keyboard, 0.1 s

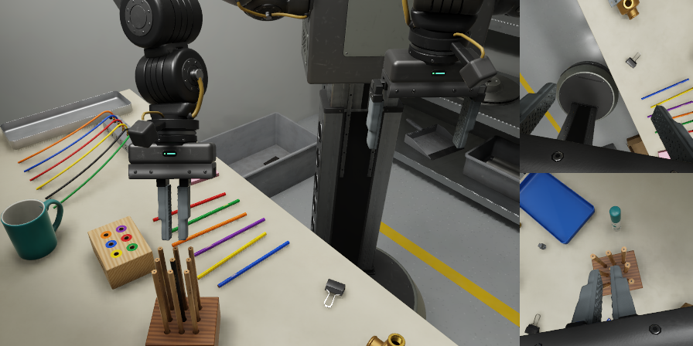R -122 429 460, -1 85 -53, -100 0 1, 11. L 212 333 539, 0 100 0, -100 0 0, 110. Camera 1479, -1 59 81, 100 1 0

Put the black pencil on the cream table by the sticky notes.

R> f1 s1
